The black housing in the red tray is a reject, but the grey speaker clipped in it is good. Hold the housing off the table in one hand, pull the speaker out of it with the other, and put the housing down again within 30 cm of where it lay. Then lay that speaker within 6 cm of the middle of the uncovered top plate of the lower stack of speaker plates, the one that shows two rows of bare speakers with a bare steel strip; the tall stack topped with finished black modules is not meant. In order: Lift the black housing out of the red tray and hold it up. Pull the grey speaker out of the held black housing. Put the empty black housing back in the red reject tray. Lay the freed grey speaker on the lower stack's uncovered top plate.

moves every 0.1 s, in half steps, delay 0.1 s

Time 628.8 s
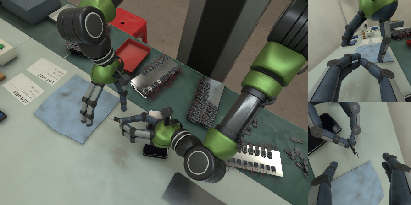C557 R478631326497583445431458441123t500430647i512570648m488570648e504566424 L492632318406517530534534588000t500508644i512493646m488494646e580564340

Rt500497499
Rt500503499i500497499m500497499
Rt500512500i500489499m500489499
Rm500489500
Rt500511500i500490500m500489500
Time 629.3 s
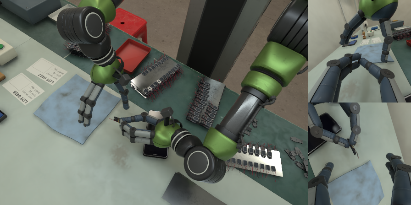C557 R478631326497583445431458441115t500433646i512565647m488565647e504566424 L492632318406517530534534588000t500508644i512493646m488494646e580564340

Rt500511500i500489500m500489500
Rt500511500i500488500m500489500
Rt500511500i500489500m500489500
Rt500511499i500489498m500489498
Rt500511494i500488493m500489494
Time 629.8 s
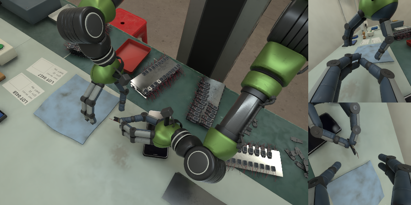C557 R478631326497583445431458441082t500450646i512549647m488549647e504566424 L492632318406517530534534588000t500508644i512493646m488494646e580564340

Rt500512489i500488488m500488488
Rt500513485i500488486m500488486
Rt500511489i500489491m500489490
Rt500511494i500490495m500490495
Rt500510499i500491499m500490499
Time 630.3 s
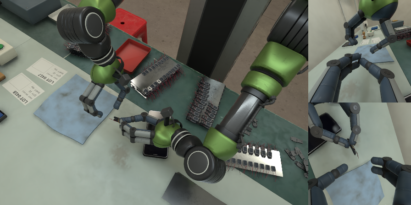C557 R478631326497583445431458441043t500469630i512529631m488529631e504566424 L492632318406517530534534588000t500508644i512493646m488494646e580564340

Rt500512500i500488500m500488500 Lt500494497m500507497
Rt500502499i500498499m500498499
Rt500509495i500493497m500493497
Rt500503500i500498500m500498500
Rt500508497i500494498m500494498
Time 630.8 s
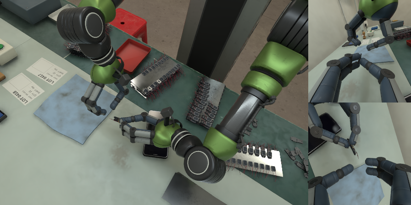C557 R478631326497583445431458441019t500482627i512518629m488518629e504566424 L492632318406517530534534588000t500508644i512493646m488494646e580564340

Rt500500502i500499501m500499501
Rt500504499i500497499m500497499
Rt500509495i500492497m500492497
Rt500501500i500499500m500499500
Rt500496503i500502502m500502502
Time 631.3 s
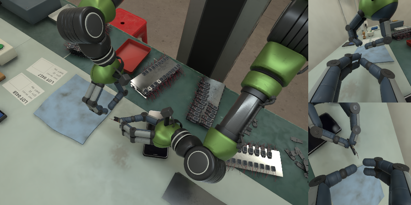C557 R478631326497583445431458441004t500490625i512511628m488512628e504566424 L492632318406517530534534588000t500508644i512493646m488494646e580564340

hold
hold
hold
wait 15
Rt500497503i500502503m500502503
Rt500485513i500514512m500514512
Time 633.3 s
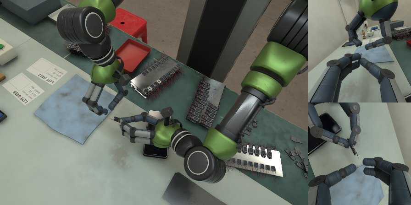C557 R478631326497583445431458441015t500484630i512515631m488515631e504566424 L492632318406517530534534588000t500508644i512493646m488494646e580564340

Rt500463518i500536518m500536518
Rt500451513i500548513m500548513
Rt500459503i500542503m500542503
Lt500494498i500507497
Rt500489498i500511498m500511498
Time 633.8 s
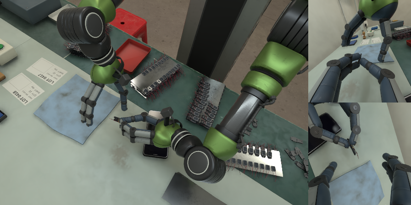C557 R478631326497583445431458441123t500429647i512569648m488569648e504566424 L492632318406517530534534588000t500508644i512493646m488494646e580564340

Ri500505499
hold
Rt500509500i500491500m500491500
Rt500513500i500488500m500488500
Rt500510499i500489499m500490499
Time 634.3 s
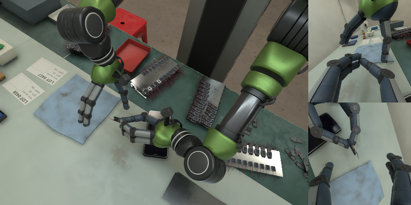C557 R478631326497583445431458441115t500433647i512565647m488565648e504566424 L492632318406517530534534588000t500508645i512494646m488494646e580564340

Rt500509499i500490499m500490499
Rt500510500i500489500m500490500
Rt500511500i500487500m500489500
Rt500511500i500487500m500488500
Rt500511500i500488500m500489500
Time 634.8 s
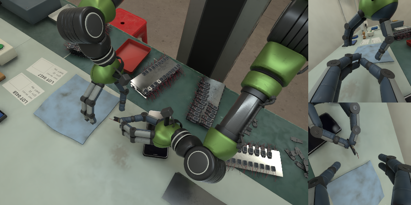C557 R478631326497583445431458441083t500448646i512548646m488549647e504566424 L492632318406517530534534588000t500508645i512494646m488494646e580564340

Rt500511500i500488500m500488500
Rt500511500i500488500m500488500
Rt500511500i500488500m500488500
Rt500512500i500488500m500488500
Rt500512500i500488500m500488500
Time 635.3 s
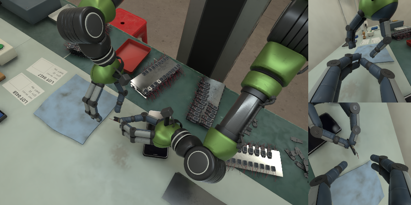C557 R478631326497583445431458441048t500466646i512530647m488532647e504566424 L492632318406517530534534588000t500508645i512494646m488494646e580564340

Rt500513500i500488500m500487500
Rt500513500i500488500m500487500
Rt500504498i500498499m500497499
Rt500514495i500490497m500490497
Rt500503499i500499499m500498499
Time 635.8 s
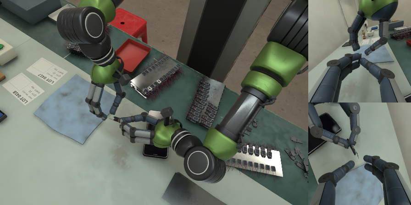C557 R478631326497583445431458441018t500482644i512517646m488517646e504566424 L492632318406517530534534588000t500508645i512494646m488494646e580564340

Rt500512496i500491497m500490497
Rt500518492i500485495m500485494
Rt500498501i500502501m500501501
Rt500503500i500497500m500497500
Rt500489506i500508504m500508504
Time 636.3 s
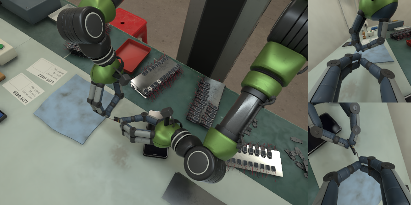C557 R478631326497583445431458441000t500492642i512509644m488509644e504566424 L492632318406517530534534588000t500508645i512494646m488494646e580564340

Rt500493504
Ri500505502m500505502
hold
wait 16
Lt500489495i500509496m500509496
Lt500486494i500511495m500511495
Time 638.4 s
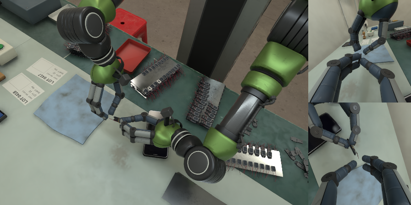C557 R478631326497583445431458441012t500485646i512514646m488514646e504566424 L492632318406517530534534588000t500508645i512494646m488494646e580564340

Lm500512495
Li500511495m500511495
Lt500494497i500508496m500505497
Li500509496m500504498
hold
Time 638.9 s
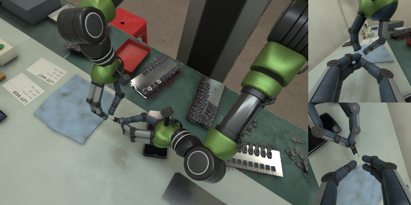C557 R478631326497583445431458441012t500485646i512514646m488514646e504566424 L492632318406517530534534588000t500506644i512494646m488498645e580564340

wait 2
Rt500497501i500503501m500503501
Rt500483505i500517505m500518505
Rt500465505i500534505m500534505
Rt500453500i500549500m500549500
Rt500458495i500540496m500539496
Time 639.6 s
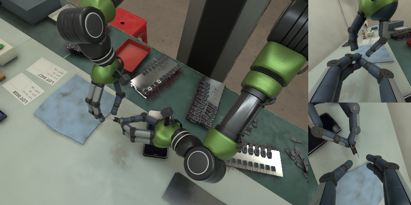C557 R478631326497583445431458441061t500460651i512538652m488538652e504566424 L492632318406517530534534588000t500506644i512494646m488498645e580564340

Rt500473494i500528494m500528494
Ri500513496
Rm500507498
hold
R501498502500498500500t500509500i500492500m500491500 L503498501501496497500
